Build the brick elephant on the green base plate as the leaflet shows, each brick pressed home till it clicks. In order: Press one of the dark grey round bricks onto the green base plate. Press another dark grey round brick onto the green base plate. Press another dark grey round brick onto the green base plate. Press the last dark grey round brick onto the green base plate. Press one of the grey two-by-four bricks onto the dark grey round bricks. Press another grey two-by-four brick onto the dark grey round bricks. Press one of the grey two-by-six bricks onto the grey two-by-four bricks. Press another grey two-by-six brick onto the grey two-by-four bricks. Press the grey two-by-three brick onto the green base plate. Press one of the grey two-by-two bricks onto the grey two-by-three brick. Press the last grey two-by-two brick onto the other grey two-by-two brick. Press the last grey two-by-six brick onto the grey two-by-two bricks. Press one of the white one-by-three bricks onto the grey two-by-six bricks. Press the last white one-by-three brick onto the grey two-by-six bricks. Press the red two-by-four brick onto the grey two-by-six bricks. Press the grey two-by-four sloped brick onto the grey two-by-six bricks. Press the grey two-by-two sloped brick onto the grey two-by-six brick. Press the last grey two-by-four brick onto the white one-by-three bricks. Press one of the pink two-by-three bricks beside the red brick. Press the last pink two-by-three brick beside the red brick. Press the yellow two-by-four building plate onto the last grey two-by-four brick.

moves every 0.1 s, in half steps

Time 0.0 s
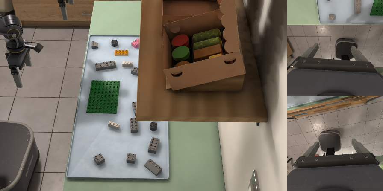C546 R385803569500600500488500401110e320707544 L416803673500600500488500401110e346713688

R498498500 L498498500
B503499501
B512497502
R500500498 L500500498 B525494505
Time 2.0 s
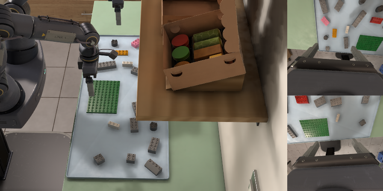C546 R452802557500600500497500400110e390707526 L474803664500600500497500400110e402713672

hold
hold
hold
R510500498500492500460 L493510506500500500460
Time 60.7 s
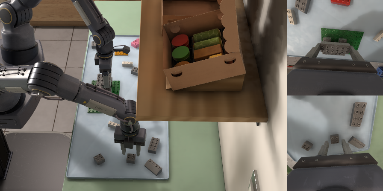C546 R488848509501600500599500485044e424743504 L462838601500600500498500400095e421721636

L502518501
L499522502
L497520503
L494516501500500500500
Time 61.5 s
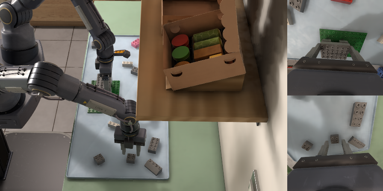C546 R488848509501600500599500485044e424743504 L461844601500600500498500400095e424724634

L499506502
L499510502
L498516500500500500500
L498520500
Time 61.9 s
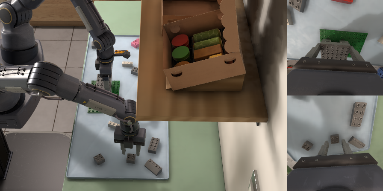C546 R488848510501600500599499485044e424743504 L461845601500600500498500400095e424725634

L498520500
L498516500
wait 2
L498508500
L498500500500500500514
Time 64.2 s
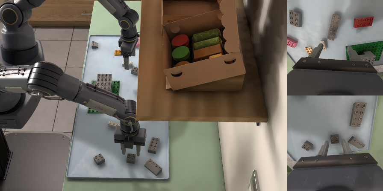C546 R488848510501600500599499485044e424743504 L487840630500600500471500404075e431731654

L572514587500522500469
L572516587500522500500
L571518585500522498500
L569522584500522498500
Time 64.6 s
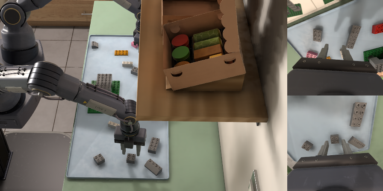C546 R488848510501600500599499485044e424743504 L502843648500600500456500410044e437743663

L562522575500520500500
L545522557502514500500
L527516534501508498500
L512508514500504498500
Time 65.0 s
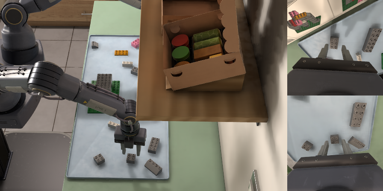C546 R488848510501600500599500485044e424743504 L512848660500600500447500415044e442755667

hold
hold
hold
L498510499
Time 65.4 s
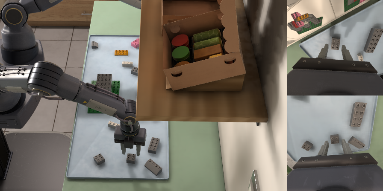C546 R488848510501600500599500485044e424743504 L513848661500600500446500416044e442755667

L496522501
L496530501
L498528500
L498524499
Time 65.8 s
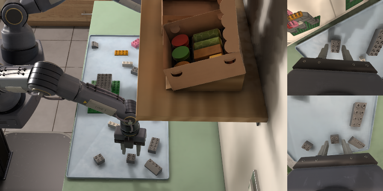C546 R488848510501600500599500485044e424743504 L513854661500600500446500416044e443758667

L498518500
L498508500
L498502500
hold
L498498500500502500460
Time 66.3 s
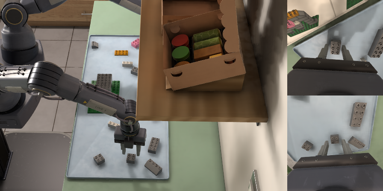C546 R488848510501600500599500485044e424743504 L513856661500600500446500416044e443760667

L498498500500502500460
L498498500500500500460
hold
L498498500500500500469
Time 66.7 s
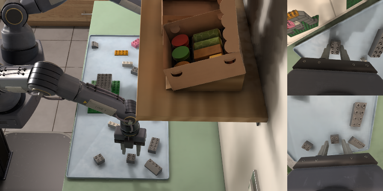C546 R488848510501600500599500485044e424743504 L513856661500600500446500416031e443760667

hold
hold
L498500500
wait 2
L498488500
L495474497
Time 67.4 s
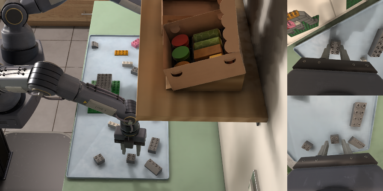C546 R488848510501600500599500485044e424743504 L513855661500600500446500416031e443760667

L485448481501506498500
L471432460500514500500
L457430437500522500500e475434490
L447444421500526502500e474440486
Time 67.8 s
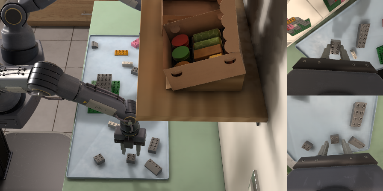C546 R488848510500600500599500485044e424743504 L506843652500600500437500423031e439748666

L441456414500530500500
L438462408500532500500
L436468409500532500500
L435472407499532502500
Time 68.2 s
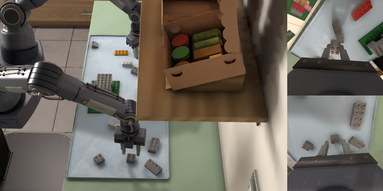C546 R488848510500600500599500485044e424743504 L494835633501600500421501439031e433736661

L438476408499530502500
L437480407500532502500
L437484405500532500500
L435488405500532500500
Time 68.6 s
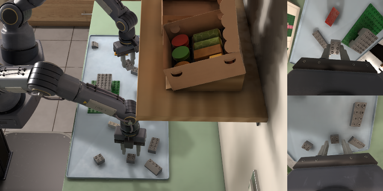C546 R488848510501600500599500485044e424743504 L482832614500600500409500457031e430730654

L435494407498532500500
L435498405498534500500
L437508407500534500500
L437516405500532500500
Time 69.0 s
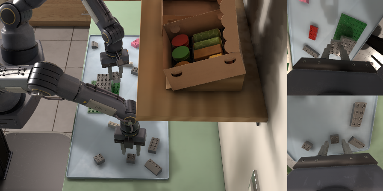C546 R488848510501600500599500485044e424743504 L469833594500600500402500480031e429728645

L438528410500530500500
L442540416498528500500
L451562430498524500500
L464574449500518500500
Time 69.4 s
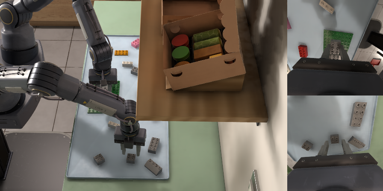C546 R488848509501600500599500485044e424743504 L459843578499600500400499498031e431732633

L479566472500512500500
L491544488
L498518499
L499506502
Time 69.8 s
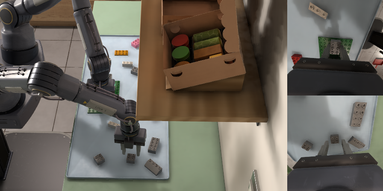C546 R488848510501600500599500485044e424743504 L457851575500600500400500502031e433738627

hold
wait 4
L499496502
hold
L497498503
